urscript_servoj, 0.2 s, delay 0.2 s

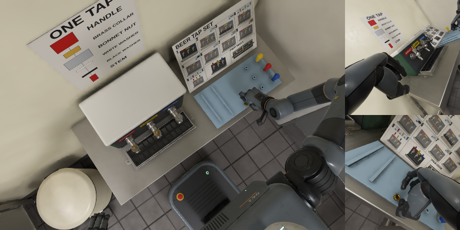R joints 35 86 -115 93 -62 -31 168, 321 -432 833, 1 0 -100, 100 -9 1, 13, tips 17 26 107, 26 66 109, 6 44 75, -13 41 67. L joints -40 41 9 92 -49 58 69, 330 371 976, 37 -39 -84, -60 59 -54, 22, tips 17 -27 123, 25 -66 124, 6 -66 125, -14 -66 121. Torso joints 843. Base. Camera 316 44 2107, 15 -13 -98, -65 -76 0
servoj([0.6173, 1.4933, -2.0072, 1.6260, -1.0882, -0.5386, 2.9263]) # right
rq_move(222) # right
set_thumb([0.017, 0.026, 0.107]) # right
set_index([0.026, 0.066, 0.109]) # right
set_middle([0.006, 0.044, 0.075]) # right
set_ring([-0.013, 0.041, 0.067]) # right
servoj([-0.6901, 0.7073, 0.1614, 1.6111, -0.8562, 1.0191, 1.1990]) # left
rq_move(197) # left
set_thumb([0.017, -0.027, 0.123]) # left
set_index([0.025, -0.066, 0.124]) # left
set_middle([0.006, -0.066, 0.125]) # left
set_ring([-0.014, -0.066, 0.121]) # left
set_torso([0.843])
set_base([0.000, 0.000, 0.0000])

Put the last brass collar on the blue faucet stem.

servoj([0.5756, 1.4037, -1.9883, 1.5238, -1.1004, -0.5502, 2.9651]) # right
set_index([0.025, 0.066, 0.109]) # right
rq_move(196) # left
set_base([0.000, 0.000, 0.0003])
